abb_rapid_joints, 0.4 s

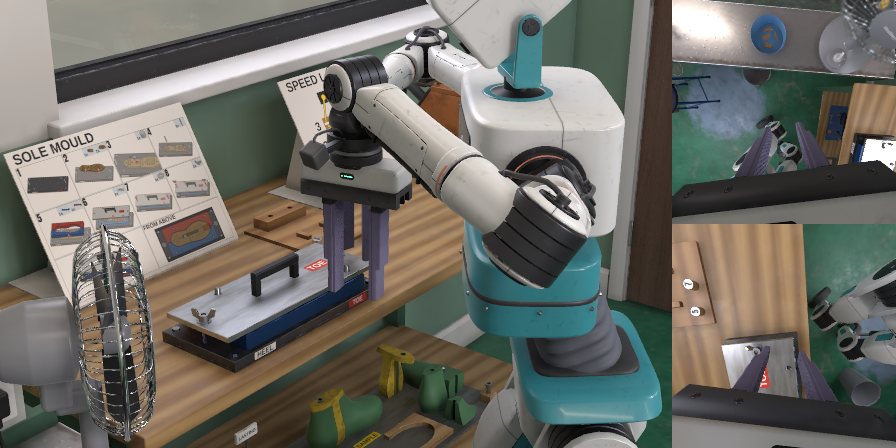R joints 100 69 -105 137 -91 84 30, 309 -255 89, 0 -1 -100, -61 79 -1, 52. L joints 146 74 -111 124 -59 108 -63, 300 320 288, 0 0 -100, 91 -42 0, 45. Torso joints 337. Base. Camera 273 1585 887, 4 -92 -38, -100 -4 -1
T_ROB_R: MoveAbsJ [100.4,68.6,-104.7,137.3,-91.3,84.2,30.5], vmax, fine, tool0;
T_ROB_R: g_MoveTo 52.0;
T_ROB_L: MoveAbsJ [145.9,73.9,-111.5,124.2,-59.1,108.1,-62.6], vmax, fine, tool0;
T_ROB_L: g_MoveTo 44.6;
Set_torso [336.7];
Set_base [0.0,0.0,0.0];

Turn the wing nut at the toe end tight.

T_ROB_R: MoveAbsJ [99.5,65.1,-103.7,129.9,-90.3,83.7,21.4], vmax, fine, tool0;
T_ROB_R: g_MoveTo 51.7;
T_ROB_L: MoveAbsJ [145.9,73.8,-111.5,124.2,-59.1,108.0,-62.7], vmax, fine, tool0;
Set_base [-0.1,0.1,0.0];
